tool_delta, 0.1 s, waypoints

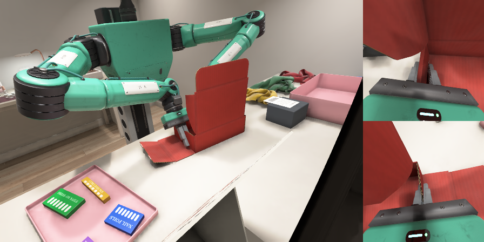R -12 381 557, 30 81 -50, -85 0 -52, 2. L 190 373 677, 49 76 -42, -84 29 -46, 25. Base. Camera 1184, -4 46 89, 100 9 0

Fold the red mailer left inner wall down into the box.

R500500502499501500498 L495499510504507502485 B500500499
